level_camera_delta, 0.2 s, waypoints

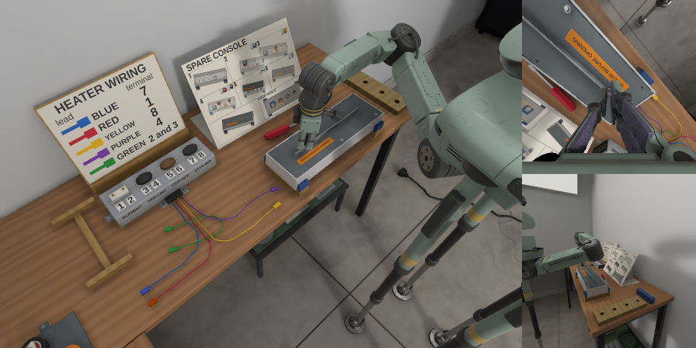R 115 817 706, -4 100 5, -8 5 -100, 5. Base. Camera 960, -2 81 59, 100 2 0

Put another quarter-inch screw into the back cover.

R485506453497461496495 B500500500
